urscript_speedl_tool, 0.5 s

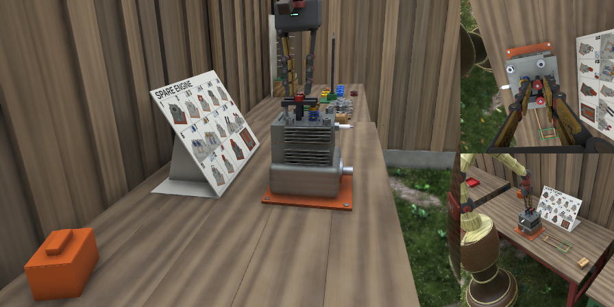R 147 124 791, 1 100 0, -90 0 43, 25. Base. Camera 381, -2 33 94, 100 7 0

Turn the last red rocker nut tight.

speedl(in_tool([-0.001, 0.001, 0.024, 0.00, 0.01, -1.23]), a=5)
rq_move(237)
set_base([0.000, 0.000, 0.000])
